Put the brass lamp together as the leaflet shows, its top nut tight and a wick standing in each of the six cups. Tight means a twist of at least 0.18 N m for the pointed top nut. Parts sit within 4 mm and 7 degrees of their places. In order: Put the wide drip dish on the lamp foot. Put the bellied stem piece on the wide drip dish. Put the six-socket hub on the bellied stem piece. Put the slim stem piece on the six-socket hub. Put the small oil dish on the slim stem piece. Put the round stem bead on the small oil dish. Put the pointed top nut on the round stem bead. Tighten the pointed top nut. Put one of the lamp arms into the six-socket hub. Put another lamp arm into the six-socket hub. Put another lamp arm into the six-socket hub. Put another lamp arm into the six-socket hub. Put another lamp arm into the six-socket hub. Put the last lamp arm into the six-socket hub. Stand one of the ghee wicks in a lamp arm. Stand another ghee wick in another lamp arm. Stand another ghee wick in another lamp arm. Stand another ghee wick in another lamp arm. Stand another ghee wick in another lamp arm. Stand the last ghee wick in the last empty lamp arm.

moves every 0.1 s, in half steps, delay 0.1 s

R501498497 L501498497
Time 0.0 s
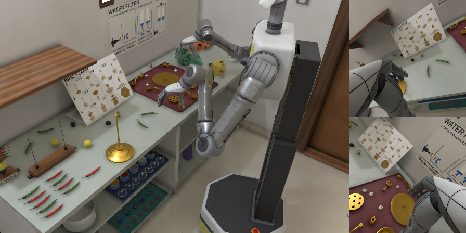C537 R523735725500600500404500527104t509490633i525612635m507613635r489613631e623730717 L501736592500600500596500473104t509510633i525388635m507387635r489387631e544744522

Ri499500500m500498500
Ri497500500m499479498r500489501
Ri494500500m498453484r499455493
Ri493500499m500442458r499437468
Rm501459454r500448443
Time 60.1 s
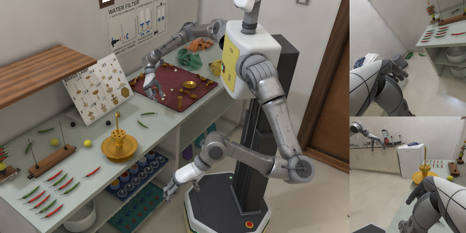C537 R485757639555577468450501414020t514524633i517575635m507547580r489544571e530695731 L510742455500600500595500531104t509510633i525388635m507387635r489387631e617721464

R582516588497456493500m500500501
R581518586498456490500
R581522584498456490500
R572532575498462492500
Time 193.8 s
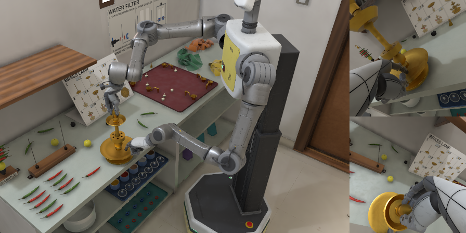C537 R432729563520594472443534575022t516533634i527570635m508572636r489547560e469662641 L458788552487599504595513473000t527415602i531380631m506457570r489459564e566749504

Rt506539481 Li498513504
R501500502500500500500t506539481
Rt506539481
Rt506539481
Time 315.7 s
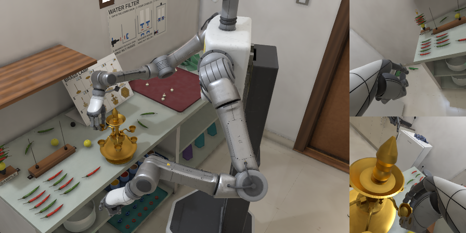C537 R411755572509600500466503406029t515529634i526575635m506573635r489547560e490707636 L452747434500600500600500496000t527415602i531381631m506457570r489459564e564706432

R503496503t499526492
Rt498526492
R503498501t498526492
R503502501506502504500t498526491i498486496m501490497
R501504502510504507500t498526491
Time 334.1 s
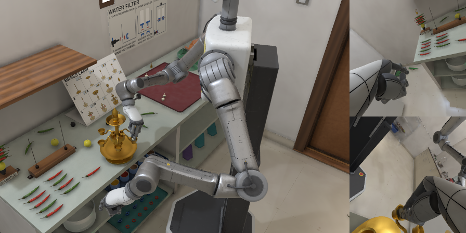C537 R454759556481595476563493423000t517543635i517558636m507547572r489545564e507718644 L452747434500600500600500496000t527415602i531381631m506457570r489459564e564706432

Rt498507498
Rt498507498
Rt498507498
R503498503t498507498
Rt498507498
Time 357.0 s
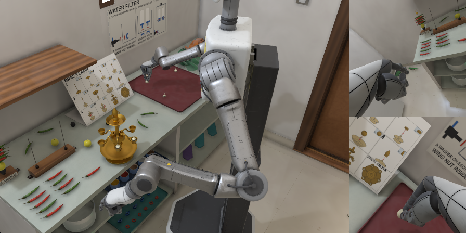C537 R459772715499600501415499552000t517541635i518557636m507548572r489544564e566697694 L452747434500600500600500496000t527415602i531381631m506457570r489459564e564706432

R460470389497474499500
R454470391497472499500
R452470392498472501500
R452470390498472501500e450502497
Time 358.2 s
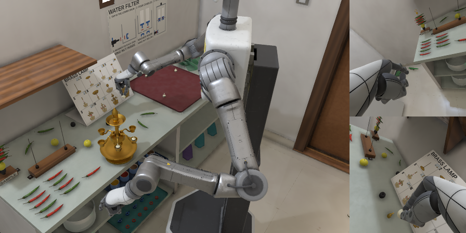C537 R429755643500600501400500493000t517541635i518557636m507548572r489545564e535703686 L452747434500600500600500496000t527415602i531381631m506457570r489459564e564706432

R452482392498472501500e419500463
R452482392498472501500
R453484394498472501500
R455484393498472501500
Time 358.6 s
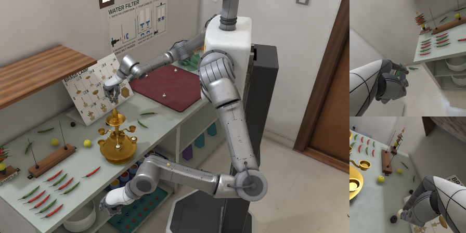C537 R418751619500600501404500471000t517541635i518557636m507548572r489545564e517703678 L452747434500600500600500496000t527415602i531381631m506457570r489459564e564706432

R455486393500472500500
R453488394500472500500
R452488392498472501500
R456490395498472501500
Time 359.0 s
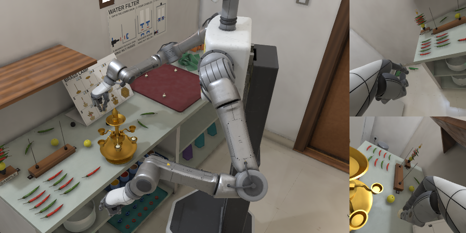C537 R407749595500600501413501451000t517541635i518557636m507548572r489545564e499701665 L452747434500600500600500496000t527415602i531381631m506457570r489459564e564706432

R475496403499476503500
R501502416499480503500
R529510445
R548516469e516520497
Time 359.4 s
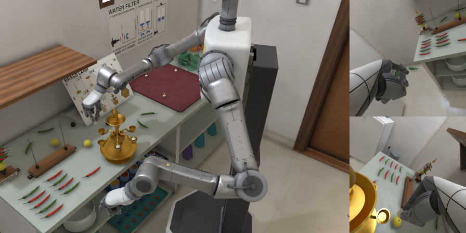C537 R404749574500600501422501437000t517541635i518557636m507548572r489545564e488698651 L452747434500600500600500496000t527415602i531381631m506457570r489459564e564706432

R542522487498500501500e519520502
R522524496
R508516498
hold
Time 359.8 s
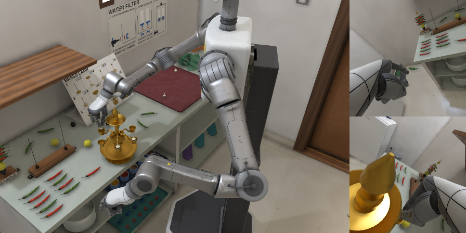C537 R411754571500600501423500437000t517541635i518557636m507548572r489545564e491702651 L452747434500600500600500496000t527415602i531381631m506457570r489459564e564706432

hold
hold
hold
hold
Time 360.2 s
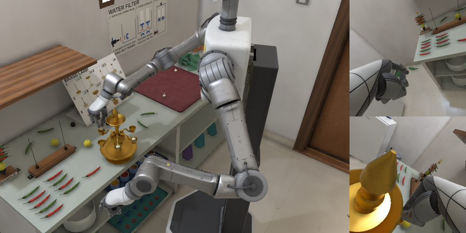C537 R410754571500600501423500437000t517541635i518557636m507548572r489545564e492703650 L452747434500600500600500496000t527415602i531381631m506457570r489459564e564706432

R503498503
R503498503
R502496504
hold
R503498503
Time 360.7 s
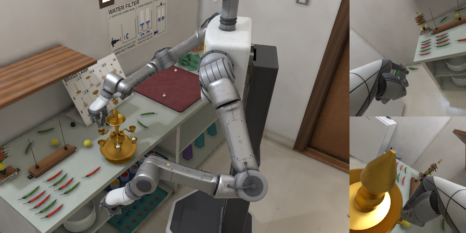C537 R410754571500600500422500437000t517541635i518557636m507548572r489545564e492703651 L452747434500600500600500496000t527415602i531381631m506457570r489459564e564706432

hold
R503502501502500504500
R504510500504500509500
R504514500504500509500
R504512500503500505500
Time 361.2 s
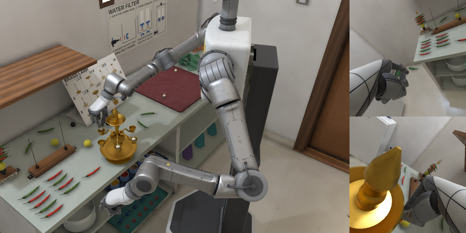C537 R411755572497600502423499437000t517541635i518557636m507548572r489545564e493704650 L452747434500600500600500496000t527415602i531381631m506457570r489459564e564706432

R504512500
R503512501
R503508501
hold
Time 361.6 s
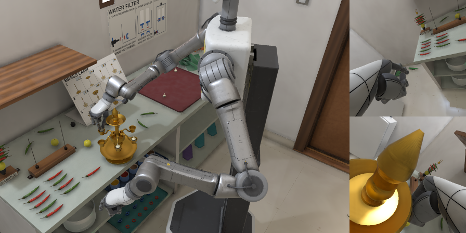C537 R411759571494600503423498437000t517541635i518557636m507548572r489545564e494706649 L452747434500600500600500496000t527415602i531381631m506457570r489459564e564706432

hold
hold
Rt501504499i501497499
Rt500501500i500499500
Rt500499500i500501500
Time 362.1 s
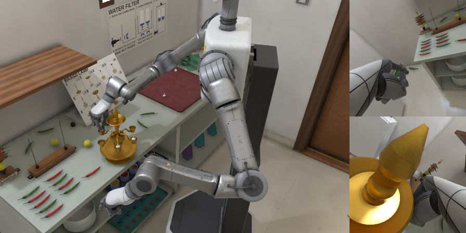C537 R411759571494600503423498437000t517541635i518558636m507548572r489545564e494706649 L452747434500600500600500496000t527415602i531381631m506457570r489459564e564706432

Rt500499500
Rt500499500i500501500
Rt500499500i500501500
Rt499495500i499505500
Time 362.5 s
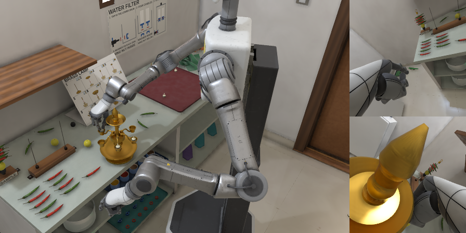C537 R411759571494600503423498437000t517539635i518559636m507548572r489545564e494706649 L452747434500600500600500496000t527415602i531381631m506457570r489459564e564706432

Ri499507499m500499504r500499504
Rt499497499i499506499m500498504r500499505
Rt500501500i500503500m500499504r500499505
Rm500499503r500500503
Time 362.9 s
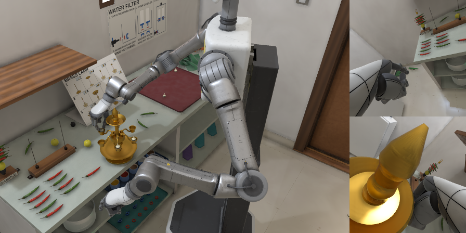C537 R411759571494600503423498437005t516535635i517564635m507547575r490544567e494706649 L452747434500600500600500496000t527415602i531381631m506457570r489459564e564706432

Rt500501500m500500502r500500502
Rm500500502
Rm500501502r500500501
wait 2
R497478503t499497500i499503500
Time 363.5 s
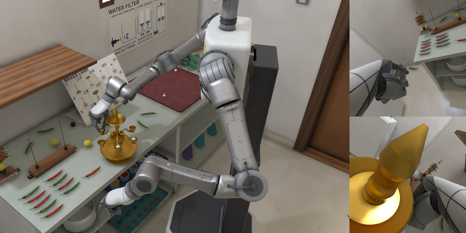C537 R411759571494600503423498437004t516536635i517565636m507547580r489543571e494706649 L452747434500600500600500496000t527415602i531381631m506457570r489459564e564706432

R488458508
R472446520500498500500
R462444537502496499500
R495458566500488500500
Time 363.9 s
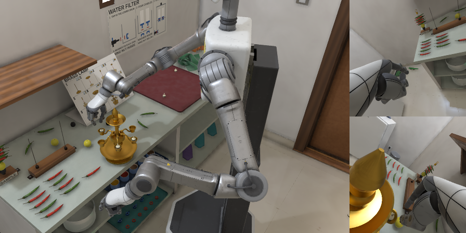C537 R405749576494600504423498436008t516533635i516568636m507547580r489543571e489699653 L452747434500600500600500496000t527415602i531381631m506457570r489459564e564706432

R539478590499478498500
R565490602499476498500
R575496604499474498500
R576502602498474496500
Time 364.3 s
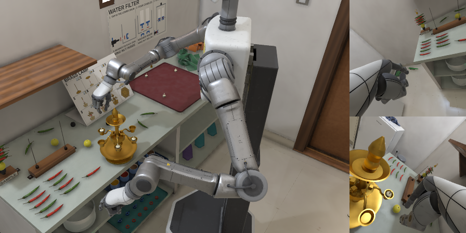C537 R414746594494600503434498425008t516533635i516568636m507547580r489543571e496694668 L452747434500600500600500496000t527415602i531381631m506457570r489459564e565706432

R572506599498474496500
R570510600498474496500
R571512602498474496500
R573516601500474496500
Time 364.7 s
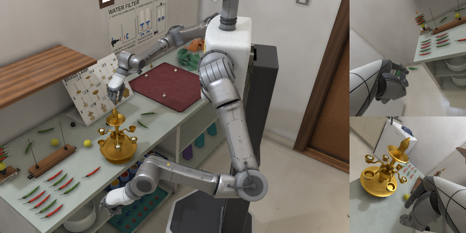C537 R429747615494600501450498413008t516533635i516568636m507547580r489543571e510684688 L452747434500600500600500496000t527415602i531381631m506457570r489459564e564706432

R573518601500474496500
R573520601500474496500
R573524601500474496500
R572526599498474496500
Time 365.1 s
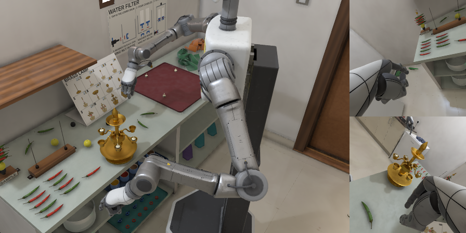C537 R444752637495600501468499405008t516533635i516568636m507547580r489543571e523673700 L452747434500600500600500496000t527415602i531381631m506457570r489459564e564706432

R571528597500474496500
R569532598500476496500
R569534598500476496500e536488512
R570536595501474497500e528492509
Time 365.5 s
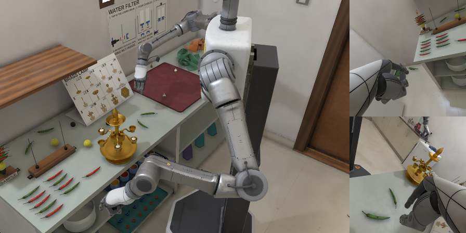C537 R459758659497600499486499401008t516533635i516568636m507547580r489543571e534669705 L452747434500600500600500496000t527415602i531381631m506457570r489459564e564706432

R570538595501474497500e525498506
R570540593500476496500
R570542595502476495500
R568544594503476497500
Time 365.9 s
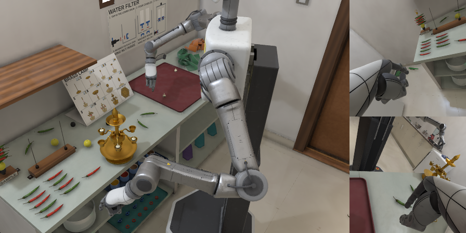C537 R473766680498600499505499400008t516533635i516568636m507547580r489543571e541668707 L452747434500600500600500496000t527415602i531381631m506457570r489459564e564706432

R566548591503476497500
R560554578503478497500
R548556561504482498500
R530552537502490499500e483532486
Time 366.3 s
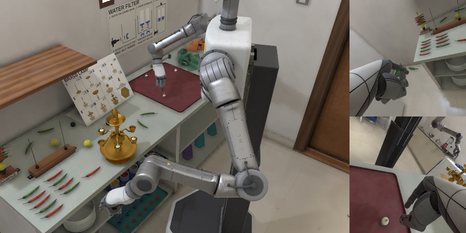C537 R486777698499600499522499402008t516533635i516568636m507547580r489543571e543673706 L452747434500600500600500496000t527415602i531381631m506457570r489459564e564706432

R516544515
R508524503504498498500
R504508498
hold
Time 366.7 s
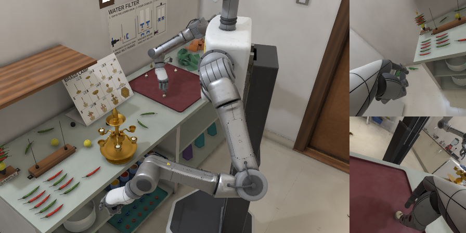C537 R489785702500600500525500403008t516533635i516568636m507547580r489543571e540678703 L452747434500600500600500496000t527415602i531381631m506457570r489459564e564706432

hold
R503498501500500500500
hold
R502504499t501505500i501495500
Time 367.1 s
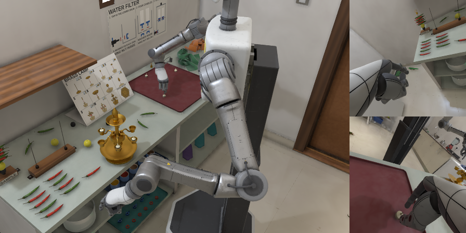C537 R489785702500600500525500403008t516533635i516568636m507547580r489543571e540678703 L452747434500600500600500496000t527415602i531381631m506457570r489459564e564706432

R501514497t501507500i501494500
R501520497i501494500
R501520497t501505500i501494500
R502514499t501505500i501494500
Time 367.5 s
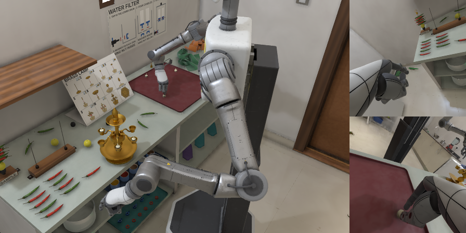C537 R489788702500600500525500403000t517539635i517562636m507547580r489543571e539681702 L452747434500600500600500496000t527415602i531381631m506457570r489459564e564706432

Rt501505500i501494500
Rt500501499i500497499
Rt501505498i501493497m500500499r500500499
Rt501507497m500500496r500500497
